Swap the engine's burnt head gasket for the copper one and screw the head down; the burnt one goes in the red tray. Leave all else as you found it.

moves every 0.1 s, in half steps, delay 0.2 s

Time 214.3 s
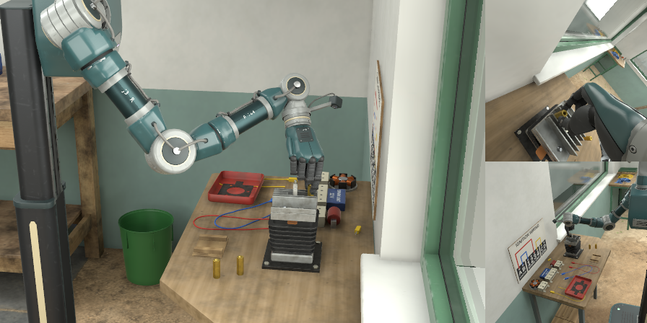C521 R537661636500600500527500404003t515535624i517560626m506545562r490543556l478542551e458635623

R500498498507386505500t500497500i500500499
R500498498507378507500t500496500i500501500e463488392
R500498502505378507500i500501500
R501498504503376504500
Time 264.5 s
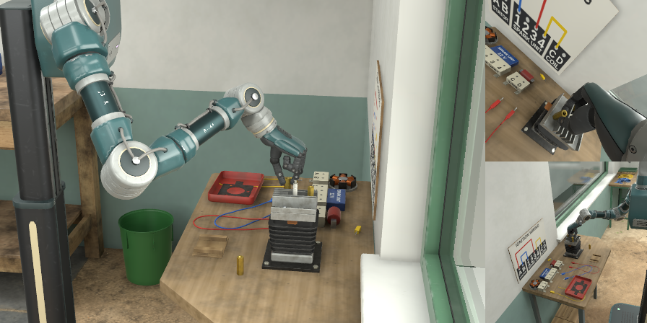C521 R525661646500600501598500479002t514535624i516558626m507544563r490541557l479541552e443635595

R497498507498610502500
R497496507498576500500i502488496r500502499
R497496507498536500500
hold
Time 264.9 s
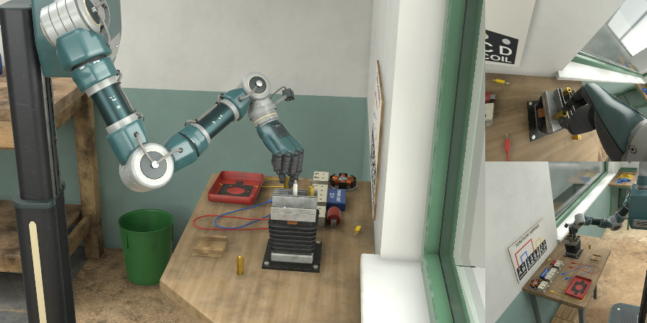C521 R524661647501600501558500419002t514535624i516559626m507545563r490542556l478542551e448641617

hold
R499498506498490502500t504512496i502489496
R499498504498476502500t502505499i501495499
R501496504500440500500t500499500i499500500e484490436
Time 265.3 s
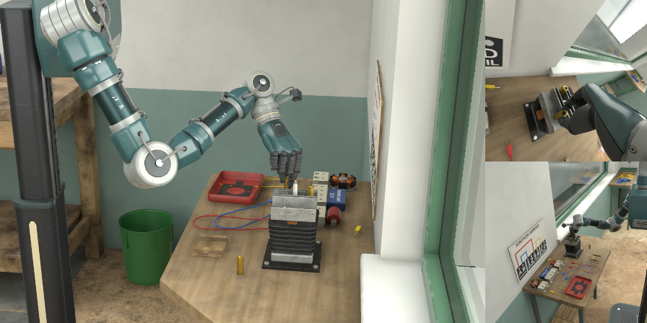C521 R524661647500600500558500419002t514535624i516559626m507545563r490543556l478542551e449641618

R501496504500404500500i500501500
R500498500500382500500t500498500i500501500
R498500500500376500500t500498500i500502500
R498500500500376500500t499497499i499503499e484442383
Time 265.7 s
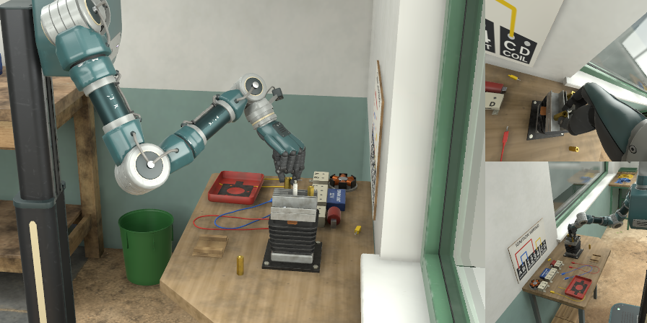C521 R525661647500600500593500462006t515532625i516561626m507545563r490543556l478542551e444637601

R498500502500378500500t499497499m500499505r500498504l501498502
R500500502500384500500t500498500m500499504r500499504l501498503
R500498502502390500500m500499507r500498507l500498506
R499498504502392500500e537434462
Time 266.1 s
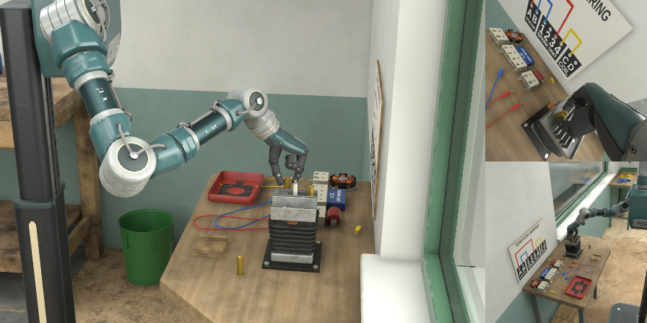C521 R525661647499600499589501545010t514529624i515564625m507544566r490541559l479540553e443625581

R499498504502394500500m500501504r500499505e555426473
R500500500502394502500m500501503r500500502l500500502
R500500498500392502500r500500502
R499500504502388502500m499500502l501500502
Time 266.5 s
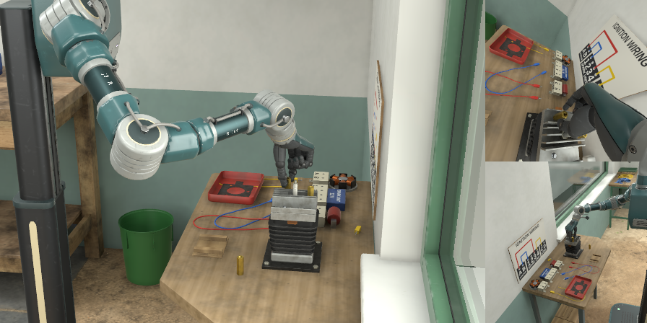C521 R525661646500600499536501593011t515529625i515564625m507544571r490540565l478539558e453612576

R499498506502384500500
R497498505500386500500m500500501
R496496503500406500500m500499501
R496496501500434500500
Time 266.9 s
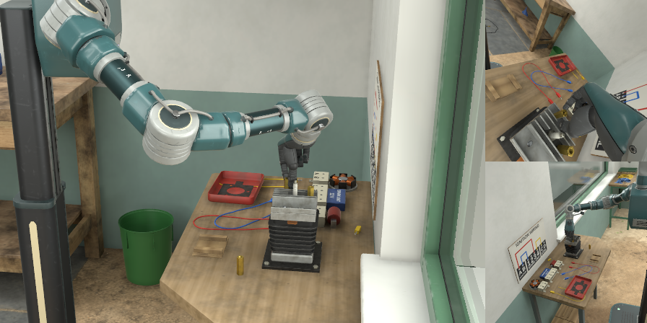C521 R525661647501600500458500591011t515529625i515564625m506544573r490540566l479539560e467609588

R496498501498466500500
R496500501498488500500
hold
hold
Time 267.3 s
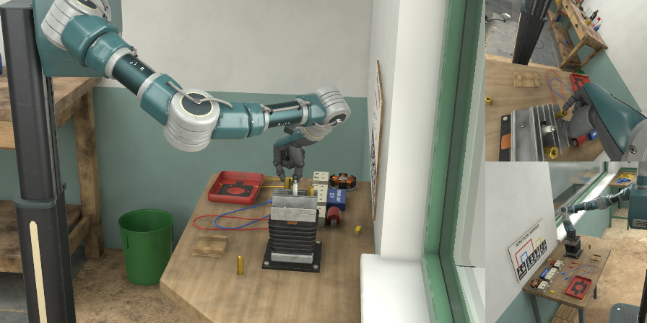C521 R525661647500600500432500573010t515529625i515564625m506543574r490540566l479539560e473607594

R498498502
R498498502t501502500
Rt500506500i500496500
R498500502500502500500
R498500502500504500500t500505500i500496500
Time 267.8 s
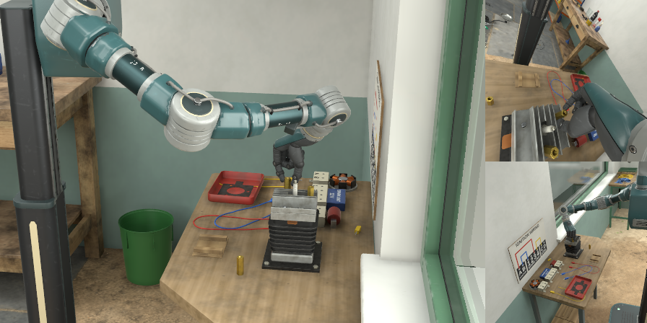C521 R525661647500600500432500574008t515531625i515564625m506543574r490540566l479539560e473607595

R498498502500508500500t500501500i500499500
R498498502500524500500t501507498i501494498m500500499r500500499l500500499e489500481
R498500500500546500500t501513495i502487495m500500497r500500497l500500497
R496500501498576500500t502517493i503484494
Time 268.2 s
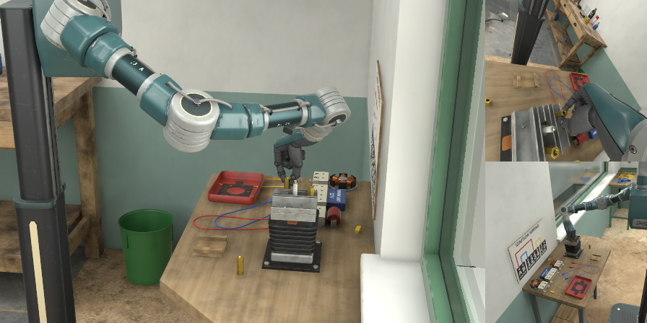C521 R525661647500600500438500579003t515534625i516561625m506543574r490540566l479539560e472608593

R498498500498604500500t502516494m500500497r500500497l501500497
R498498500500616500500m500500497r500500497
R496496501502614498500m500500497l501501498
R496496503502610498500m500500497r500500497l500500498e429526462
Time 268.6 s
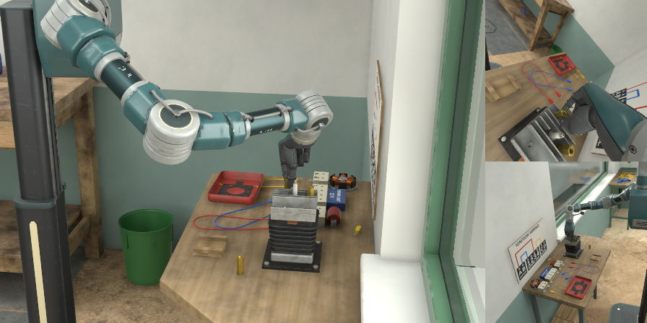C521 R525661646499600499499501600001t514536624i517559625m506543570r491540562l479539556e459611581

R497496505500606498500e430556495
R499496504500606498500t505516495m500500497r499500497l500500498e440564515
R499496504500608498500
R499496504500610498500m500500497r500501498l500501498
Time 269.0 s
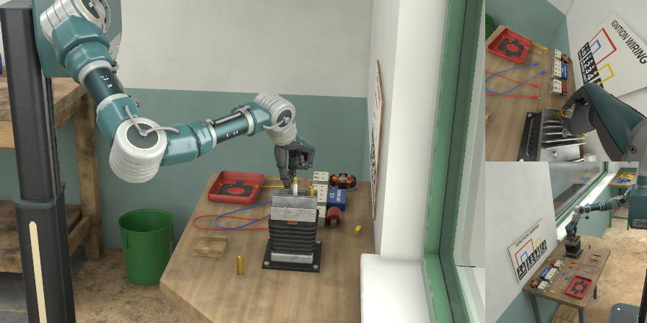C521 R525661646499600500568501573001t513536624i517559625m506543567r490540559l479539554e446620578

R497496505500616500500
R497496505500622500500
R499496504500626498500m500501499r499501499l500501499
R497496507498628498500
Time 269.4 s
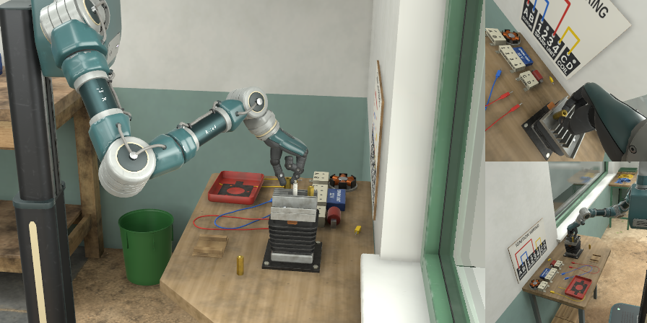C521 R525661646499600501600501490001t514535624i517559625m506544564r491541557l479540552e442632589

R497496507498622500500
R499496506498610500500t506517494r500502499
R499496506498576500500
R499496506498536500500
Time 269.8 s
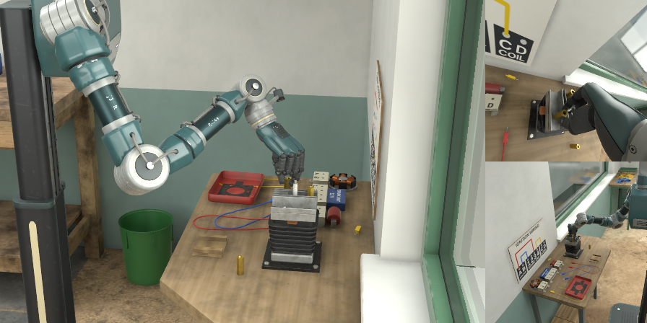C521 R524661647500600501568501426001t513535624i517559625m506544563r490542556l478541551e447640613

R499496504
hold
Rt505515495i501487496
R501496504498494500500t502507498i500494498
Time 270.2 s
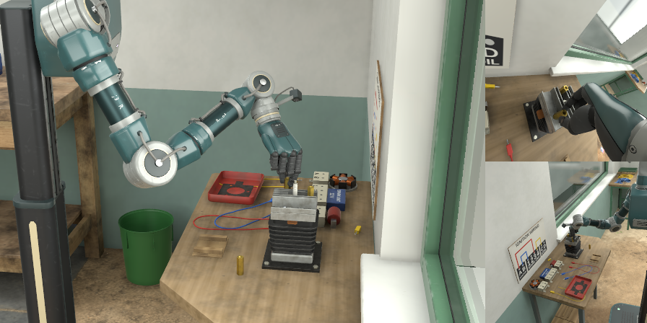C521 R524661647500600501555500417001t514536624i516559625m506544563r490543556l478541551e449641618

R499496504498486500500t499500500i501500500
R500496502500452500500t500499500i501501500e490494447
R500498502500412500500t500498500i500501500
R500500500500384500500t501498500i500502500
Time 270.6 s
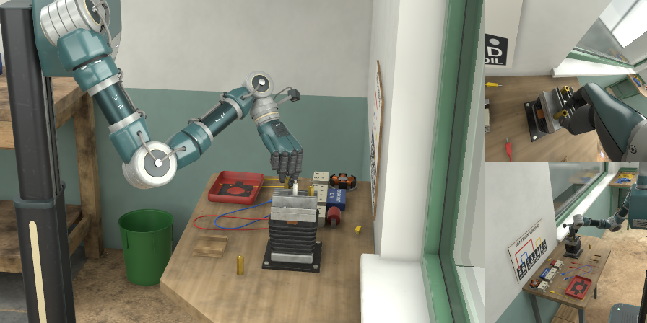C521 R525661647500600500567500425004t514534624i517561625m506544563r490543556l478541551e448640614

R498498500500376500500t500498500e471456377
R498498500500376500500t500499499
R500498502500376500500i500499499
R501500504500380500500t500498500i499500500m500499505r500499502l501498502
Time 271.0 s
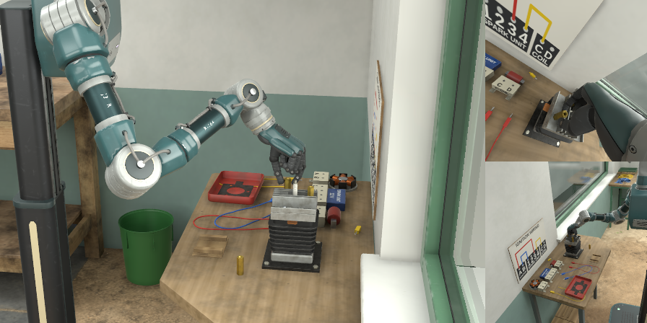C521 R525661646499600500600501499008t514531624i517563625m506544563r490543556l478541551e442632591

R501498504502386500500i499501500m500498507r500498506l501498505
R499498504502390500500m500499508r500499505l500498505
R499498504502392500500t501499500r500499503e552428470
R500498502502392500500m500501504r500498503l500500502e563434490
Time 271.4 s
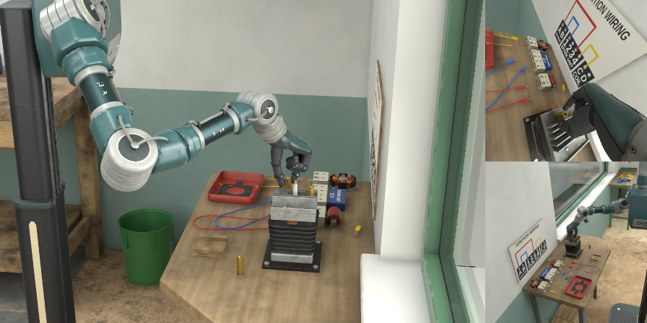C521 R525661647499600499570501572009t514530624i516564625m506543570r490541561l479539555e446620578

R504498497502388500500r500498503l501500502
R498498502502382500500i499500500r500499503
R497498505502380500500m500500501l501500502
R497498505500382500500r500501501
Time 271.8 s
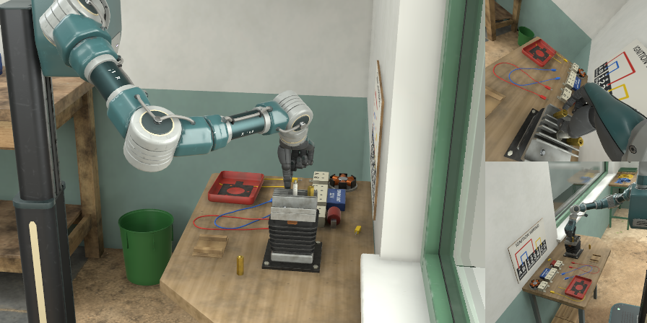C521 R525661646500600499499501600010t515529624i515564625m507543573r490539564l479539558e459611581

R497498505500400500500r500501501
R498496502500426500500r500501501l500500501
R496498501498460500500
hold
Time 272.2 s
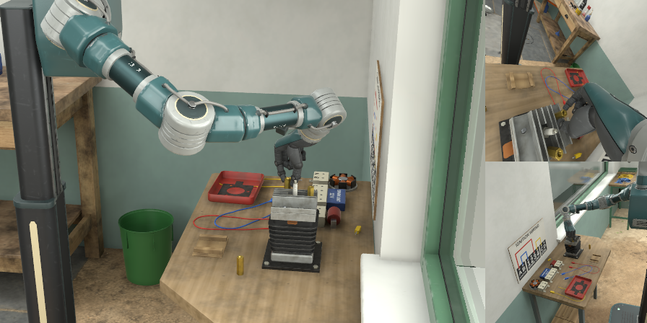C521 R525661647500600501434500576010t515529624i515564625m507543574r490540566l479539559e472607594

hold
hold
R500498502500502500500t500502500i500498500
R500498502500504500500t500504500i501496500
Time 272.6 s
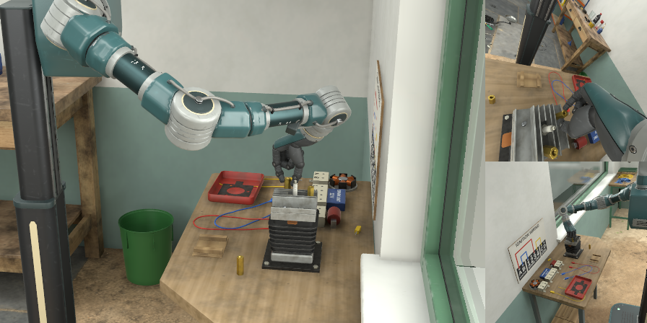C521 R525661646500600500430500571010t515529624i515564625m507543574r490540566l479539560e473607595

R498498502500506500500t500504500
R496498503500510500500t500504500i501496500
R498498500500528500500t500504500i500501500
R498500500500554500500t500503499i500496499
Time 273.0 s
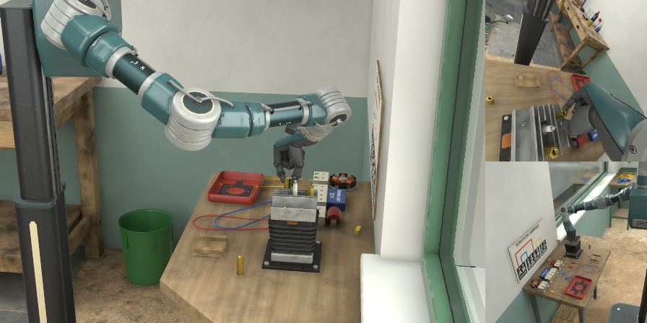C521 R525661647500600500433500574004t515533624i516561625m507543574r490540566l479539560e473607594

R498500500500586500500t501509497i501490496m500500497r500500498l500500498e446514439
R498500500500610500500t502514495i503483494r500500497l501500497
R498498500500616500500m500500497
R496498501500612500500t502514495i502484494m500500497r500500497l501501497
